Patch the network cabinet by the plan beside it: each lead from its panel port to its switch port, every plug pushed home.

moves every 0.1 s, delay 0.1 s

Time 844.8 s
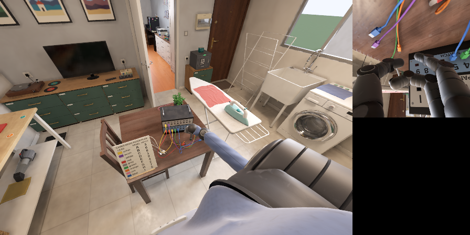C543 R531724441506580559402493520002t500471669i515517678m485475619e610673302

Re478516482
Re478515484
Re477514485
Re477513486
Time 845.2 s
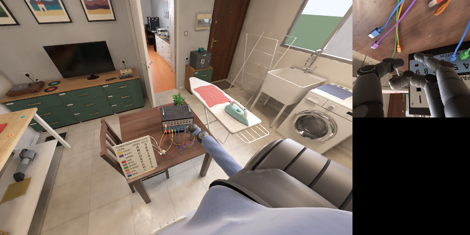C543 R532724441506580559402493520002t500471669i515517678m485475619e599681294

R499499498e477512487
Re476512488
Re474511488
Re473511489
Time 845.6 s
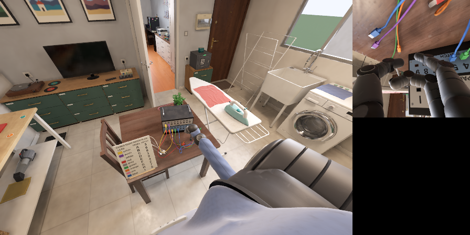C543 R532724441506580559402493520002t500471669i515517678m485475619e588686287

Re472510490
Re471509491
R499498499e473507493
hold
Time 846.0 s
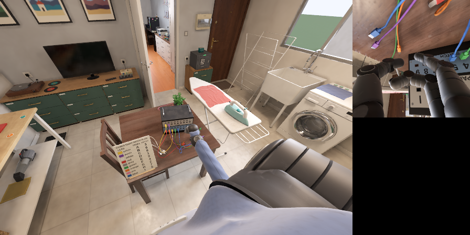C543 R532724441506580559402493520002t500471669i515517678m485475619e575690282

hold
hold
R501499499500500500500
hold
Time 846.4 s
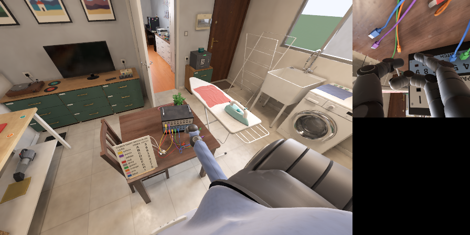C543 R532724441507580559402493520002t500471669i515517678m485475619e575690282

R500497498500499499500
R502493499498495492500e517494514
R506490501497490485500
R508493502495487482500
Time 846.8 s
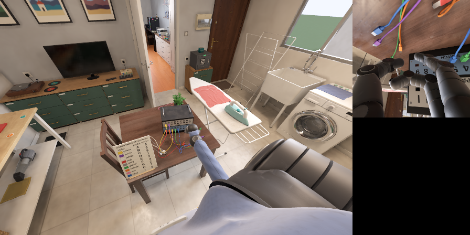C543 R533723441511580558401504513002t500471669i515517678m485475619e584687289

R509497501493486480500
R508498501492485479500
R508498501491484478500
R508499501489484478500
